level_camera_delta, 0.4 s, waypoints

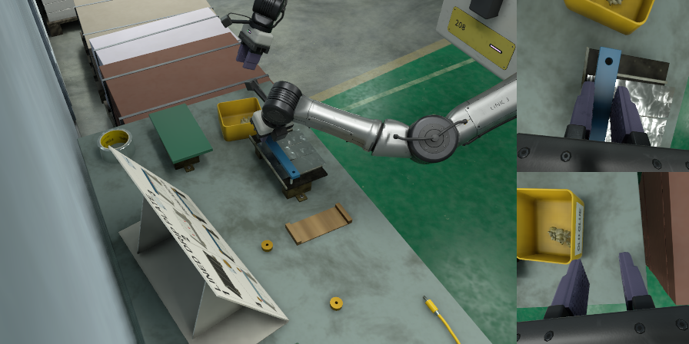R -47 805 1208, -38 88 -27, -46 8 89, 36. L 10 836 935, -19 88 43, 90 -1 43, 21. Base. Camera 1806, -1 72 69, 100 1 0

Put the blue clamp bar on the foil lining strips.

R500500499500500500500 L495501500500500500479
